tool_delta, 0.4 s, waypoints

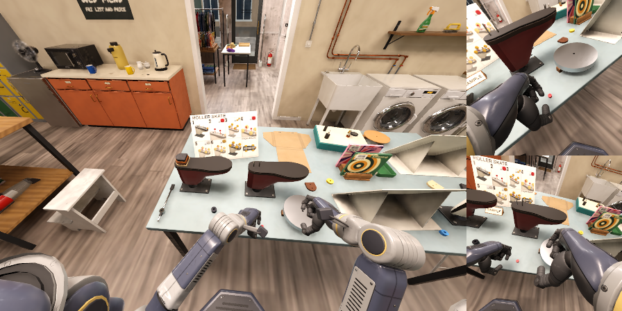R 222 497 231, -39 91 12, 29 0 96, 29, tips 16 17 107, 16 77 107, 6 43 74, -10 40 66, -21 39 59. L 99 649 256, 36 92 -14, -35 -1 -94, 10, tips 17 -29 106, 18 -65 108, 6 -44 75, -10 -40 66, -21 -39 59. Base. Camera 737, 0 69 73, 100 0 0

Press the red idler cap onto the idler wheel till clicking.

R500500500500500500501t500500500i499500500m500500499r500500500l500500499 L497467556500500503501t500500500i499500500m500501500r500500500l500500500 B500500500
